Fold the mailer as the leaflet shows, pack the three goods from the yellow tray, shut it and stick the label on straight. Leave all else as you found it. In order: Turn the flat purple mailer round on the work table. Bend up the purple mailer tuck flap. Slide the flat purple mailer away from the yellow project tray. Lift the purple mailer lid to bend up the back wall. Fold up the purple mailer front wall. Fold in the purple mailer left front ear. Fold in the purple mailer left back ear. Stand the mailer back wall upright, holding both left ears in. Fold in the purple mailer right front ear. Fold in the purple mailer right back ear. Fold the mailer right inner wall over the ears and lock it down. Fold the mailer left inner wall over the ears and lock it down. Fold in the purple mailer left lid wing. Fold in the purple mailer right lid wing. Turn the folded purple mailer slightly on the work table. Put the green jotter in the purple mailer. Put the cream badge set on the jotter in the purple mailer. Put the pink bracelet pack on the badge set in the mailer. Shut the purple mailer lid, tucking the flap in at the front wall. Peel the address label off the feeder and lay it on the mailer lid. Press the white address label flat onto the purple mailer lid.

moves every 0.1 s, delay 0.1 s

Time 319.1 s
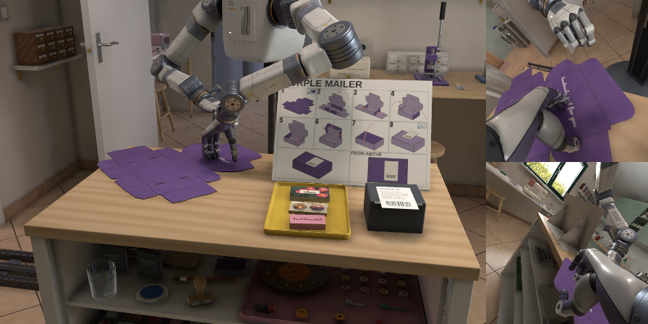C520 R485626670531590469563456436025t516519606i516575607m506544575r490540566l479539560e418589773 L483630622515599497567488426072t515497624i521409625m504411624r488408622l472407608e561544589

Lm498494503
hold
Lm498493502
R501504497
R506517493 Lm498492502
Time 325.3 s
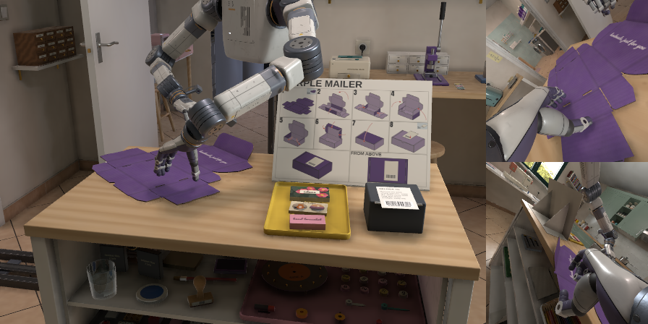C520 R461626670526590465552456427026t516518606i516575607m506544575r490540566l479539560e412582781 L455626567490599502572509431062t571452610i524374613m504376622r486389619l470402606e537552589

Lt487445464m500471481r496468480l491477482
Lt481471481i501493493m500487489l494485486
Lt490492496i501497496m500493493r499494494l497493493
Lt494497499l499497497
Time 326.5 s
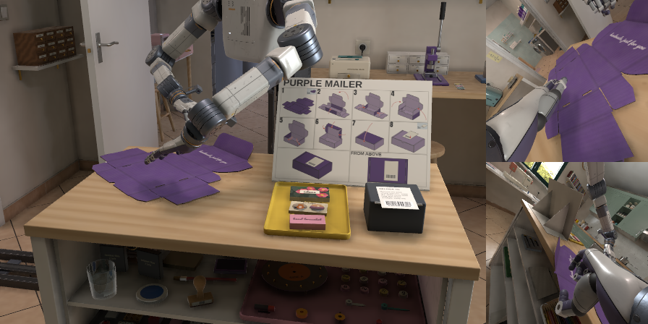C520 R461626670526590465552456427026t516518606i516575607m506544575r490540566l479539560e412582781 L455626567490599502572509431030t555396574i527357597m504346602r482355597l461380589e534544587

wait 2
Lt502501501i500500501
Lt516514508i498507508m500505504r501502502l500500499
Lt522542526i497516515m500514512r502508508l501500499
Lt506570542i495531523m500528519r503521517l504505505
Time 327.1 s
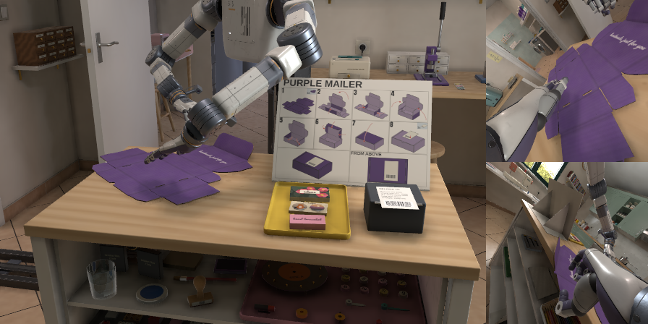C520 R461626670526590465552456427026t516518606i516575607m506544575r490540566l479539560e412582781 L455626567490599502572509431031t560399576i527358599m504348603r482355598l461380589e534544587

Lt466588542i496530519m500538518r504524518l507507507
Lt445576525r503523514l508509508
Lt454546508m500517504r502517508l506506505
Lt477523497m500507500r501512504l504506504
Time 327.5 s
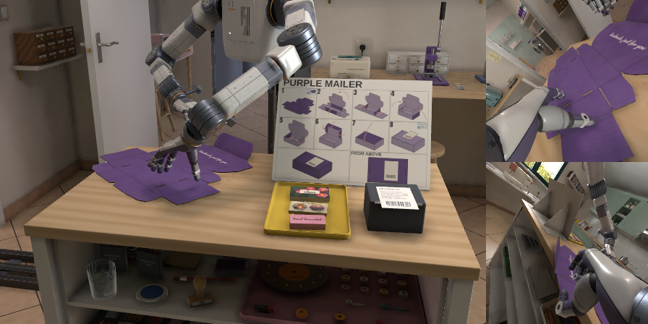C520 R461626670526590465552456427026t516518606i516575607m506544575r490540566l479539560e412582781 L455626567490599502572509431092t534498626i521393624m504389625r487384619l469390599e534544587

Lt489509497l502504503
Lt493504498m500501500
R498500497501501500500t499495504i498507506 L501500504r500501500
R491498484502506499500t500491512i499514517 L506498519503500499500
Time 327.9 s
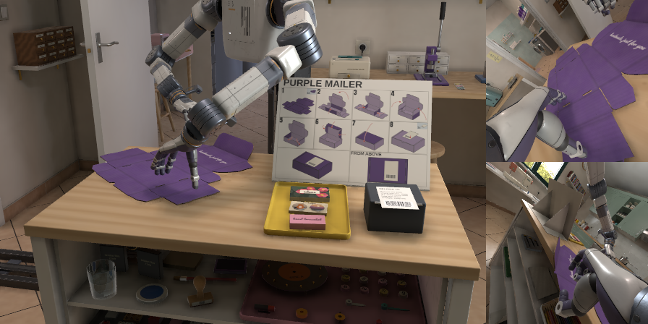C520 R461626670526590465552456427026t516518606i516575607m506544575r490540566l479539560e412582781 L455626567490599502572509431096t518511623i521394624m504394625r487392621l472395602e534544587

R483495471504511499500t499487517i500510516 L512496534505500498500
R480494465505513499500t500491513 L515496540506499498500
R479494464505513498500t501494506i500502502 L515496542506499499500
R479494464505513498500 L514496542506500499500
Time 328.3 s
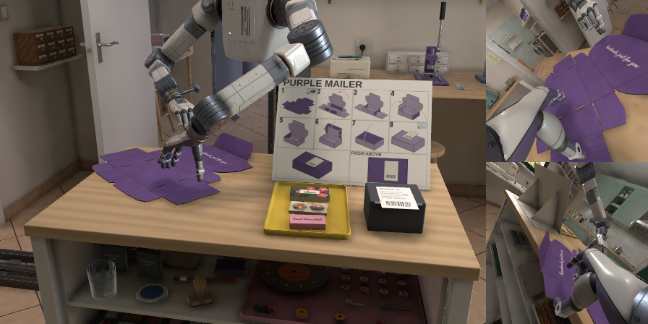C520 R454625658522592467540460417046t515504624i516588625m506544575r490540566l479539560e413585771 L459624581492599509572512432096t516512623i521394624m504393625r487393621l472396602e545541586

R479494465505513499500 L513496542506500499500
R479494465505514499500t500499500 L514496542506499499500
R480497467505513499500t498499500 L514498540506499498500e516496501
R485505473504510499500 L511506533506500499500e508499501
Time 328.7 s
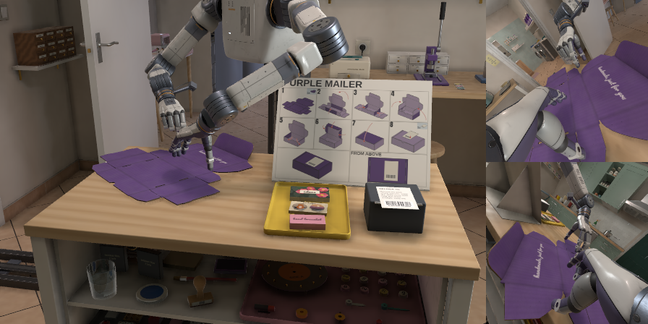C520 R447622645519593469524465409049t517503625i515590625m506544575r490540566l479539560e415588762 L464623597493598516573516434096t516512623i521394624m504393625r487393621l472396602e552540587

R489512482503507499500 L507512523504500499500
R494510490 L504510512
L501504504501500500500
hold
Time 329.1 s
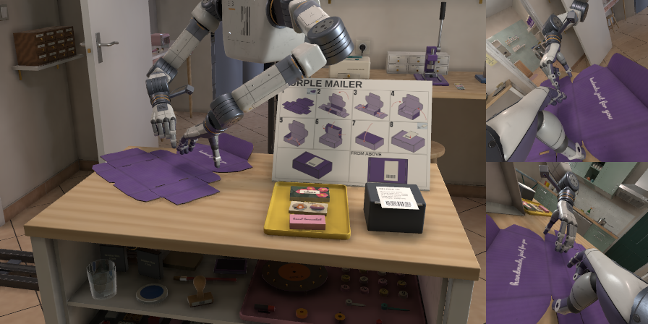C520 R442626636518594472514470406049t515503625i515590625m506544575r490540566l479539560e418590753 L467626608494598521574519435096t516512623i521394624m504393625r487393621l472396602e554541587

hold
hold
hold
R499500500500501500500 L500500500
hold
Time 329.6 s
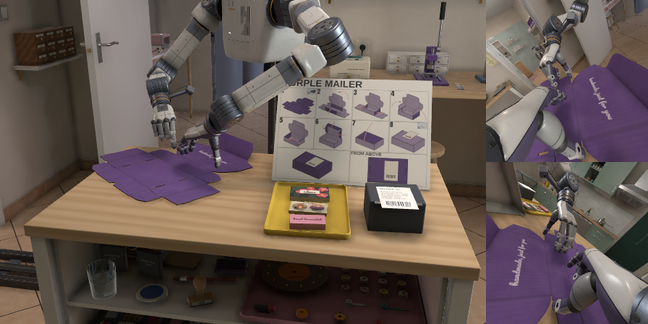C520 R442626636517594472514469406049t515503625i515590625m506544575r490540566l479539560e418590754 L467626608494597522573519435096t516512623i521394624m504393625r487393621l472396602e554541587

hold
hold
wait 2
R500505501 L500505500
R500510501 L499509501
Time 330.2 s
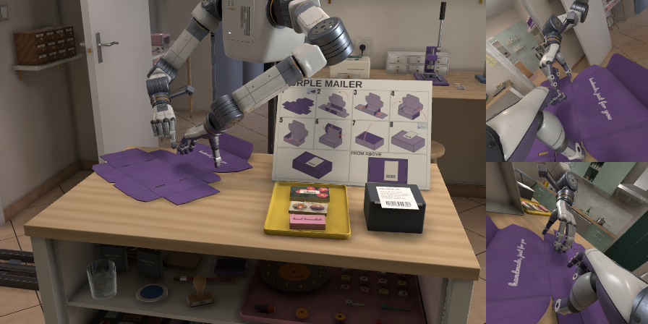C520 R442626636517594472513469406049t515503625i515590625m506544575r490540566l479539560e418591754 L467626608494597522573519435096t516512623i521394624m504393625r487393621l472396602e554541587

R500511501 L499510501
R500508500 L500508500
R500505500 L500506499
R500506501 L500504501
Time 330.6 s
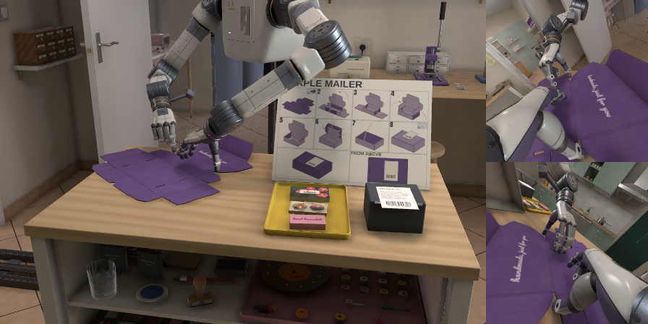C520 R442629636517594472513469406049t515503625i515590625m506544575r490540566l479539560e419591754 L467630609494597522573519435096t516512623i521394624m504393625r487393621l472396602e552544587

R502506506 L501503505
R504506512 L502502510
R506505520 L504501518
R509504526t503494499 L506501524
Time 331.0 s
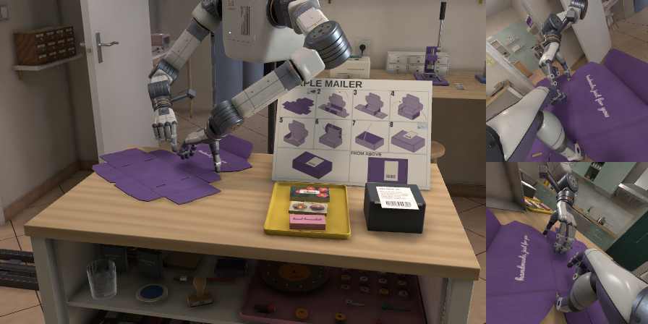C520 R443629639517594472513469406043t513509625i515590625m506544575r490540566l479539560e419591756 L467630611494598521573519435096t514513622i521394624m504393625r487393621l472396602e553543587

R510504530t503492499 L506501527
R510504529t504491499 L506501525
R508504523t503491499 L504501520t502498501e500496499
R506502516t503493499 L503500515t502497501e499496499
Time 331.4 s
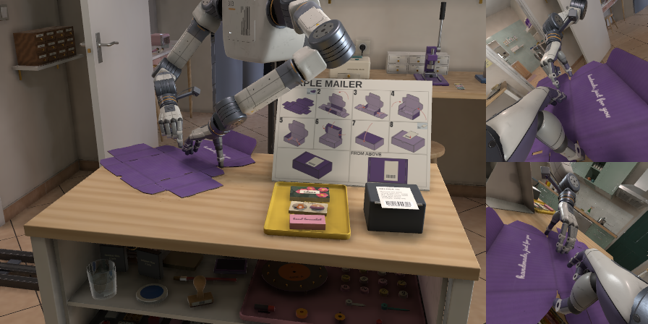C520 R446630652517594472513469406051t516501624i515590625m506544575r490540566l479539560e421592769 L470630622494598521573519435096t514513622i521394624m504393625r487393621l472396602e554542587

R503494508t500500501 L502495509t503496501e502497500
R501488503t501502501 L501489503t502495501
R500481500t499504501 L500481500t501499501
R500477500 L500477499t499502500
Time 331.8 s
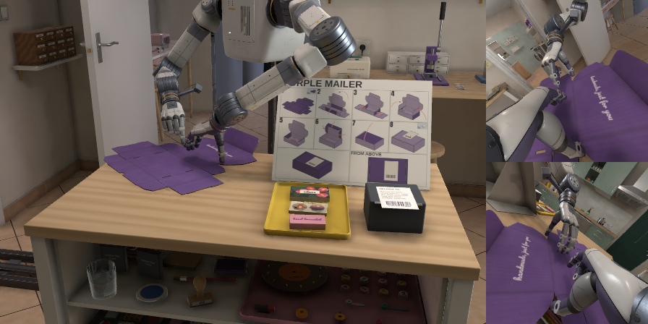C520 R447626654517594472513469406050t517501624i515590625m506544575r490540566l479539560e420591771 L470626625494597522573519435096t517509623i521394624m504393625r487393621l472396602e556540587

R499484500 L499484500t499503500
hold
Rt499500500 L500500500t499501500
hold
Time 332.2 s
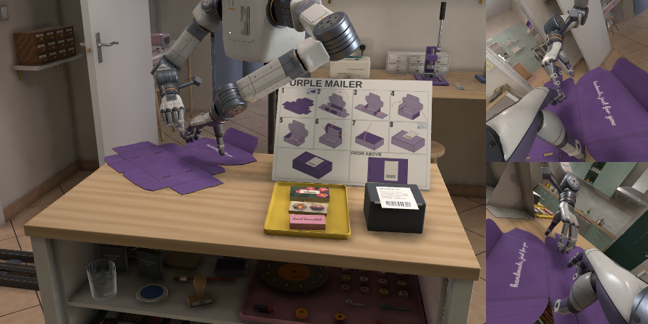C520 R447622654517594472513469406049t515503624i515590625m506544575r490540566l479539560e419590771 L470622625494597522573519435096t515512623i521394624m504393625r487393621l472396602e557538587

R502500502500499500500t500502499i500497497 L499500496t500493501i500508501m500506500r500506500l500504502
R508502514498493501500t501508493i501488483 L494502479497500500500t500488501i500515501m500513500r500512500l500509505
R514504527495487502500t501512484i501488483 L488504461494500501500t500487501m500512500r500512500
R516506534494485502500t500510484i501492487 L485504451493500502500t499494500i500506500m500505500r500505500l500506503e489499498
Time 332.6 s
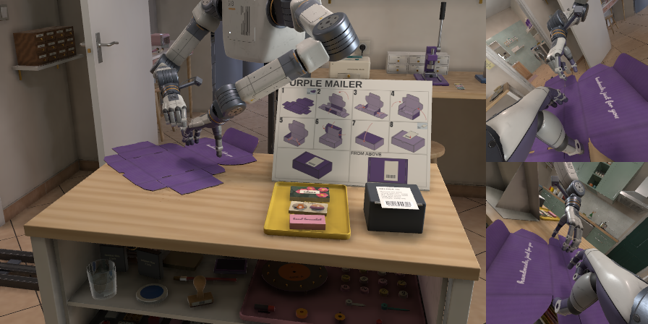C520 R450622660518594470523467409034t516512618i516578611m506544575r490540566l479539560e417587776 L468623616493598518573517434080t515501624i521408625m504404625r487404621l472403606e556539587

R517506535494484502500t500505490 L485504450493499502500t500496500i500502500m500505500r500505500
R518507535494484502500t500503496 L484504448493499501500t500494500i500503500m500502500l500503501
R518506534494484501500t500502500i501496499m500500499l500500499 L485504449493500501500t500499500i500501500m500503500
R518506533494484501500t500501499i500499500l500501500 L485504450493500502500
